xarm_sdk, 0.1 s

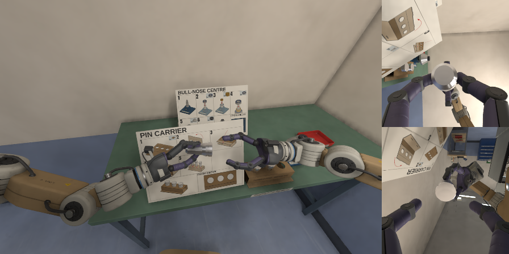R 378 -99 281, 0 100 0, -100 0 0, 74, tips 0 -45 146, 0 46 146. L 373 2 278, 57 -82 0, 0 0 100, 28, tips 0 22 145, 0 -22 146. Base. Head 3 41. Camera 101 3 611, 75 4 -66, 5 -100 0
right.set_servo_cartesian([377.7, -98.8, 281.0, -51.9, 89.8, 38.2])
right.set_gripper_position(502)
right.move_thumb(0.0, -45.3, 145.6)
right.move_index(0.0, 45.8, 146.3)
left.set_servo_cartesian([372.9, 2.3, 278.0, 90.2, -0.1, 34.9])
left.set_gripper_position(189)
left.move_thumb(0.0, 22.3, 145.2)
left.move_index(0.0, -22.4, 146.0)
base.move(0.0, 0.0, 0.0)
head.move(2.8, 41.2)

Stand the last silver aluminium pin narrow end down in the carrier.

right.set_servo_cartesian([377.7, -95.2, 280.7, -44.5, 89.8, 45.3])
right.set_gripper_position(490)
right.move_thumb(0.0, -42.4, 145.5)
right.move_index(0.0, 43.4, 146.3)
left.set_servo_cartesian([373.0, 2.1, 278.2, 90.1, -0.1, 34.9])
left.set_gripper_position(90)
left.move_thumb(0.0, -3.5, 133.5)
left.move_index(0.0, 14.8, 127.1)
base.move(0.0, 0.1, 0.0)
